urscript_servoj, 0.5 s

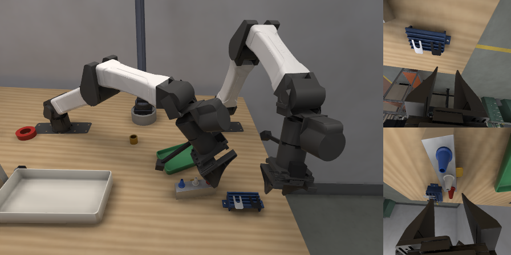R joints 56 60 31 56 75 -40, 380 207 65, 7 57 -82, -98 -13 -18, 64. L joints -9 20 87 54 84 -16, 456 356 94, 33 -5 -94, 14 99 0, 41. Camera 805 82 548, -80 12 -59, 10 99 6
servoj([0.9789, 1.0537, 0.5385, 0.9839, 1.3075, -0.6982]) # right
rq_move(37) # right
servoj([-0.1523, 0.3456, 1.5210, 0.9470, 1.4701, -0.2794]) # left
rq_move(116) # left

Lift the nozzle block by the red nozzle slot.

servoj([0.9790, 1.0675, 0.6132, 0.8915, 1.2861, -0.6802]) # right
rq_move(82) # right
